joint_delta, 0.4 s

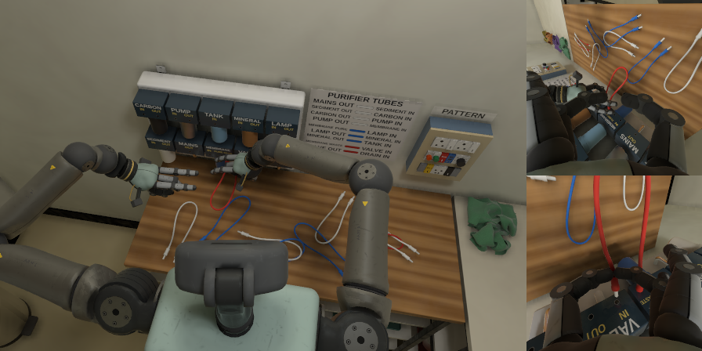R joints 103 7 -114 82 -41 10 86, 612 129 205, 19 44 -88, 3 89 45, 0, tips 0 -11 129, 23 76 145, 0 7 132, -23 77 145. L joints 131 86 -122 120 -59 36 51, 447 271 320, 13 -70 -71, -1 71 -70, 17, tips 0 19 129, 23 -101 131, 0 -17 131, -23 -101 131. Torso joints 776. Base. Camera -131 -68 1329, 56 8 -83, 16 -99 2

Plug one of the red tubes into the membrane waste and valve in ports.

R504503501495497508495500t500511493i500500500m500482487r500500500 Lt500499500i500498498m500500500r500498498 B500500500
